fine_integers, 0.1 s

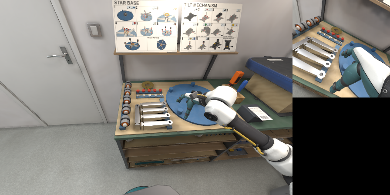R 472 -318 176, 7 26 -96, 99 -11 5, 96, tips 15 -12 123, 23 106 124, 6 106 125, -10 40 66, -21 39 60. Base. Head -13 35. Camera 138 -24 608, 72 -18 -67, -22 -98 2
47179,-31836,17607,-22095,-19933,-3467,9600,1506,-1228,12299,2326,10555,12428,614,10630,12534,-974,3978,6627,-2148,3895,5993,0,0,0,-2221,6144

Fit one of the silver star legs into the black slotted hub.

46546,-32013,17276,-22304,-19414,-3039,9600,1492,-1200,12307,2262,10562,12425,543,10631,12533,-979,3981,6610,-2130,3896,5990,0,0,0,-2221,6144
